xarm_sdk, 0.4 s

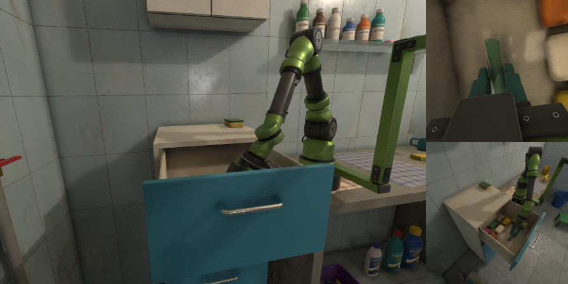R 410 181 52, 50 -1 -87, 0 -100 1, 27. Camera 541 637 337, -20 -95 -22, -98 21 -2
arm.set_servo_cartesian([410.2, 180.6, 52.3, 179.6, -29.9, 0.1])
arm.set_gripper_position(243)

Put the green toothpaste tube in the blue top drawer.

arm.set_servo_cartesian([410.1, 180.7, 29.3, 179.7, -30.0, -0.1])
arm.set_gripper_position(115)
